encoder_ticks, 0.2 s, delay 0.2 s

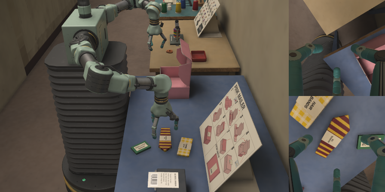R joints 106 70 -125 108 -115 82 9, 416 -421 78, 0 0 -100, -100 -6 0, 114, tips 0 -65 147, 56 33 147, -56 32 146. L joints 93 64 -89 131 -124 112 31, 367 288 170, 0 0 -100, 100 0 0, 69, tips 0 43 144, 37 -21 144, -37 -21 144. Torso joints 344. Base. Camera 433 -1546 980, -7 84 -54, 100 6 -4
3257,2849,628,3280,745,2985,2156,114,0,-65,147,56,33,147,-56,32,146,3103,2776,1035,3538,640,3323,2396,69,0,43,144,37,-21,144,-37,-21,144,344,0,0,2048

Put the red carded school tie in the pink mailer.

3220,2843,628,3266,743,2948,2171,106,0,-60,147,52,30,147,-51,29,147,3103,2777,1034,3538,640,3323,2395,69,0,42,144,37,-21,145,-37,-22,144,344,0,0,2048
